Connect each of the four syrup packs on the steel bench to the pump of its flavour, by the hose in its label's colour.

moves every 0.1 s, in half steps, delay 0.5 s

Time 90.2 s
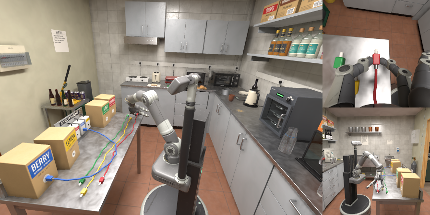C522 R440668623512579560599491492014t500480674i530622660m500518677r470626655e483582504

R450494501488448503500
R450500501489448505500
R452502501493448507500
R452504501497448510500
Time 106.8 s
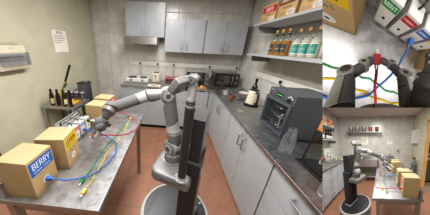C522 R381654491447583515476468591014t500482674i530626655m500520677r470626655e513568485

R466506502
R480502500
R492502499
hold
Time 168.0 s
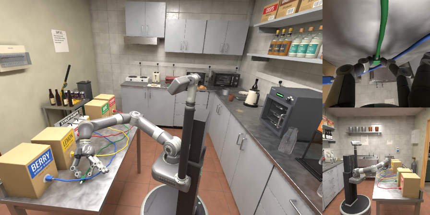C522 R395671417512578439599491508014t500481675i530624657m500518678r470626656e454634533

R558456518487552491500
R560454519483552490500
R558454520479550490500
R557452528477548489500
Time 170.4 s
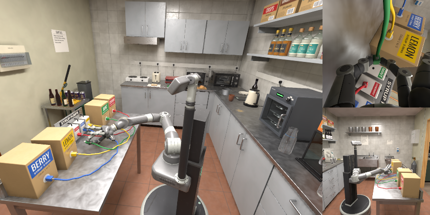C522 R374663483426526438501408460014t500481675i530624657m500518678r470626656e511654574

hold
hold
hold
hold
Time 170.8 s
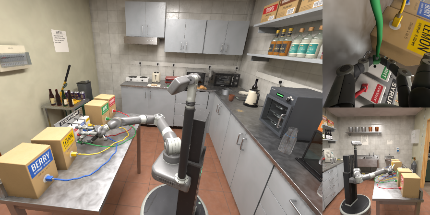C522 R360663485426526439501409459014t500481675i530624657m500518678r470626656e499658571

R487498507500496498500
R475496511500492498500
R470496513500490498500
R473494509500490498500
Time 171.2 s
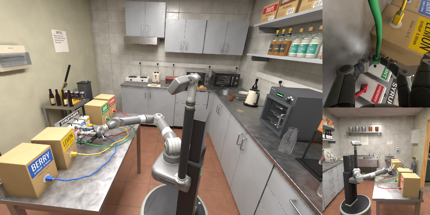C522 R359663485425526439501409459014t500481675i530624657m500518678r470626656e499657571

R475496505500492498500
R478498502
R480500500
R480500500
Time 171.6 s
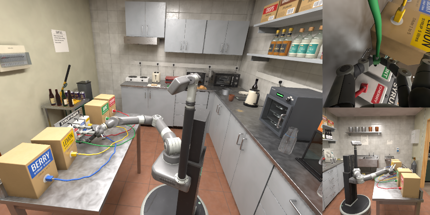C522 R356663486428527436502409459014t500481675i530624657m500518678r470626656e494662569

R480500500
R480500500
hold
hold
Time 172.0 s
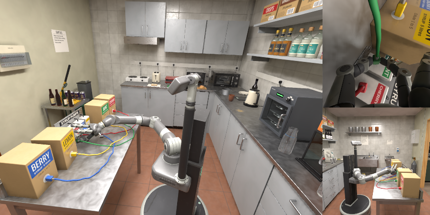C522 R352662487430528434502409459014t500481675i530624657m500518678r470626656e490663568

R482500500
R474500499
R470502499
R472502499
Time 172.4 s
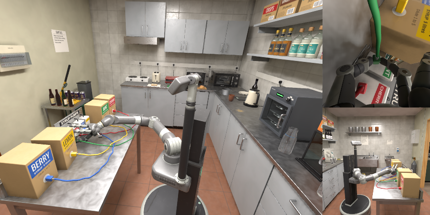C522 R350662487430528434501409460014t500481675i530624657m500518677r470626656e488663567

R466502498
R462504498
R466504494
hold
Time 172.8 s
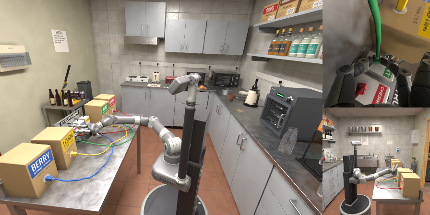C522 R348662488430528434501408460014t500481675i530624657m500518677r470626656e487663566

hold
R466502496
R464502496
hold
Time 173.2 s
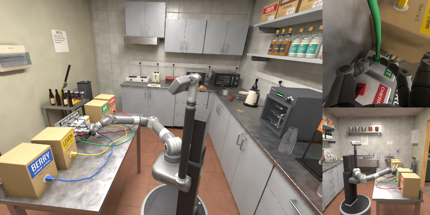C522 R347662488430528434501408460014t500481674i530624657m500518677r470626656e486663566

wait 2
R472502497
R482502496
R492500499
R500500500
R502500498e496516500
hold
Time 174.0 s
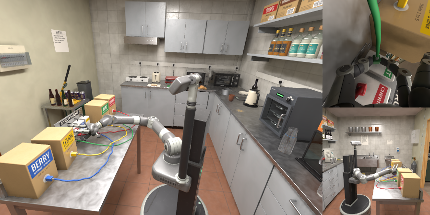C522 R347662488430528434501408460014t500481674i530624657m500518677r470626656e486663566

hold
hold
R500500500t500513495i500501499m500468484r500499501
Rt500482501m500516500
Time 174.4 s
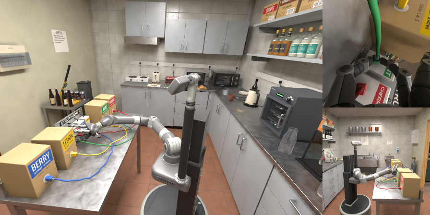C522 R347662488429528435501409460014t500481675i530624657m500518677r470626656e487662566

R498500502t500471501m500528500
Rt500467499m500535499
Rt500472498m500520500
R498502502t500481498m500503501
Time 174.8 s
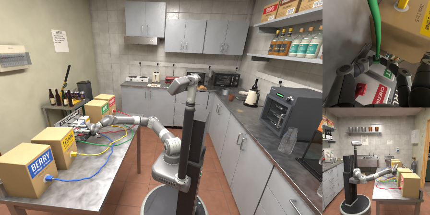C522 R347662487429528435501409459014t500481675i530624657m500518677r470626656e487663566

Rm500495501
Rt500496500
Rt500501500
Rt500503501
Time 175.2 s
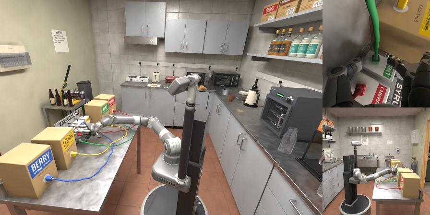C522 R347662487430528435501409459068t500454676i530624658m500545677r470625657e487663566

Rt500506501
Rt500507501
Rt500507501
Rt500507501
Rt500506501
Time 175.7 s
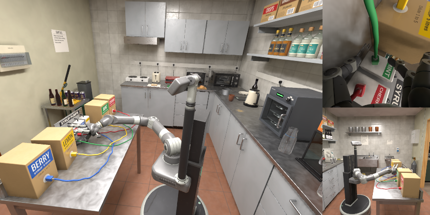C522 R347662487430528434502409459077t500443674i530624658m500543678r470625657e486663566

Rt500505500
Rt500504500
hold
R496502504
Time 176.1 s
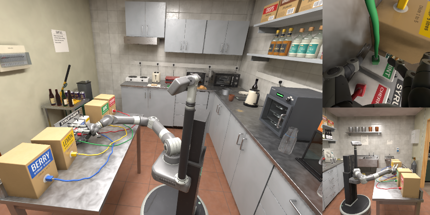C522 R347662487430528435501409459069t500451676i530624658m500543678r470625657e486663566

hold
R502500502
R518496504t500500499
R537490508t500499500
R561482513
R581474513t500498500
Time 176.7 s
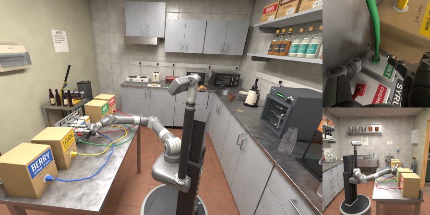C522 R347662487430528435501409459063t500457676i530624658m500543678r470625657e486663566

R595466510511498495500e576460524
R598462507525498491500t500498500
R585456497538496488500e552392500
R566454487544496485500
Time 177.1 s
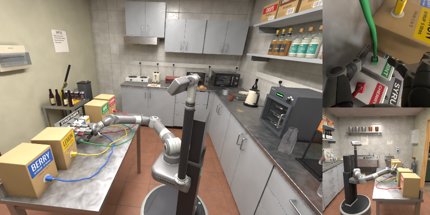C522 R353661488430528434502409459063t500457676i530624658m500543678r470625657e490663568

R554452482548496481500
R551450479550494481500
R546452483550492481500
R544456485549492479500
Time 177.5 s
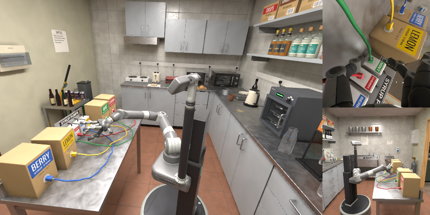C522 R373653490432538438499414448064t500456676i530624658m500543678r470625657e506653573

R548458483549492477500e497388419
R550458481549492477500e497398413
R550454485545492479500
R548452487540492480500
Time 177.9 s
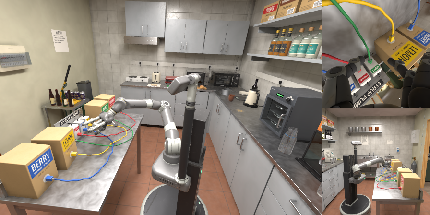C522 R385643487440566455492439421065t500455676i530624658m500543678r470625657e511623565

R540452488532494481500
R529452491524496484500
R521462496515496492500
R514474500
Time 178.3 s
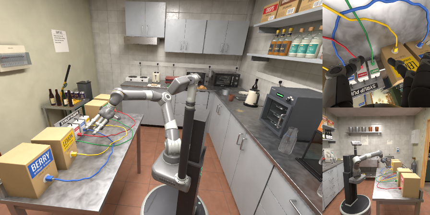C522 R397633484456588482491476403065t500455676i530624658m500543678r470625657e511594544

R508488501
hold
hold
hold
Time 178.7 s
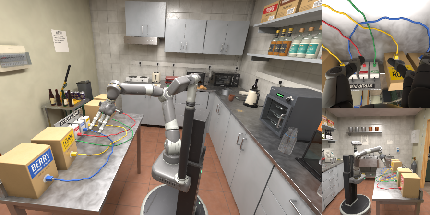C522 R404623482465594498494495400065t500455676i530624658m500543678r470625657e513583530

hold
hold
hold
hold
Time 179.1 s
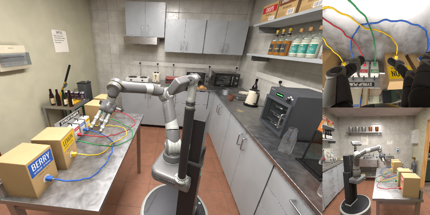C522 R405622482465594498494496400065t500455676i530624658m500543678r470625657e513582529

hold
hold
hold
hold
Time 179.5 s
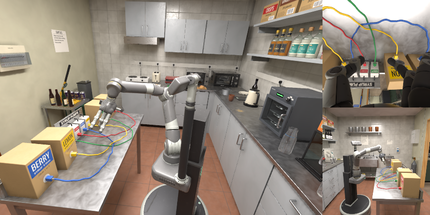C522 R405622482465594498494496400065t500455676i530624658m500543678r470625657e513582529

hold
hold
hold
hold
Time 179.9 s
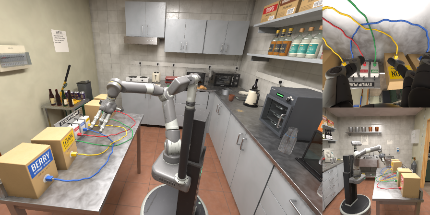C522 R405622482465594498494496400065t500455676i530624658m500543678r470625657e513582529

done
